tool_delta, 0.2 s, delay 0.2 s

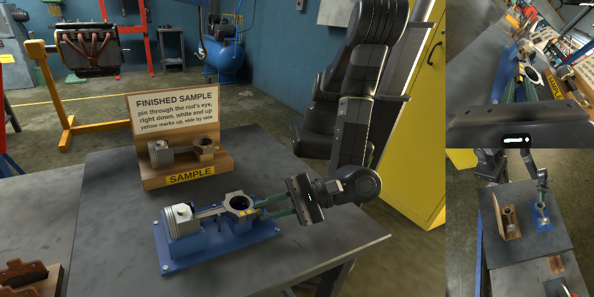R 96 410 399, -95 28 -11, -28 -66 70, 19. Base. Camera 465, 0 52 85, 100 -1 0

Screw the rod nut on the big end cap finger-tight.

R499500499488499472490 B500500500
